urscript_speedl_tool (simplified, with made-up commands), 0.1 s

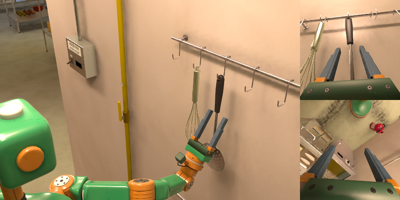R -43 599 282, 0 100 0, 15 0 99, 80. L 197 534 856, 45 -83 32, 59 0 -81, 50. Camera 1954, -1 48 88, 100 2 0

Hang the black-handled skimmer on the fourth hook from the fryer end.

right: speedl(in_tool([0.000, 0.000, 0.000, 0.00, 0.00, 0.00]), a=5)
right: rq_move(0)
left: speedl(in_tool([0.015, -0.001, -0.015, 0.00, 0.00, 0.00]), a=5)
left: rq_move(95)
